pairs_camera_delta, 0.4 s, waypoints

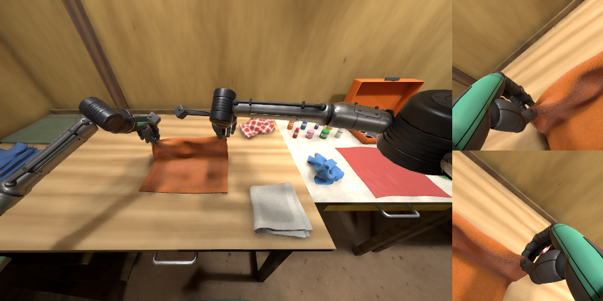R -21 -50 542, 0 63 77, 1 -77 63, 0, tips 16 45 122, 19 61 125, 4 60 125, -13 55 122, -28 57 109. L -262 -35 553, -1 64 77, -1 77 -64, 0, tips 19 -42 123, 21 -59 127, 3 -53 125, -13 -47 122, -28 -50 109. Base. Head 0 32. Camera 1260, 0 -75 -66

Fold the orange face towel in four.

R: position x=-1 y=+25 z=-17 rotation rx=+1.9 ry=-0.1 rz=+0.0 grip=-1 thumb thumb_x=+3 thumb_y=+25 thumb_z=-13 index index_x=+1 index_y=-20 index_z=-8 middle middle_x=+0 middle_y=-8 middle_z=-4 ring ring_x=+0 ring_y=+0 ring_z=+0 | L: position x=-1 y=+21 z=-16 rotation rx=+2.1 ry=+0.0 rz=+0.1 thumb thumb_x=+1 thumb_y=-30 thumb_z=-16 index index_x=-1 index_y=+26 index_z=-11 middle middle_x=+1 middle_y=+8 middle_z=-4 ring ring_x=+0 ring_y=+0 ring_z=+0 little little_x=+0 little_y=+0 little_z=+0 | base forward=+0 left=+0 turn_left=+0.0 | head pan=-0.1 tilt=+0.1
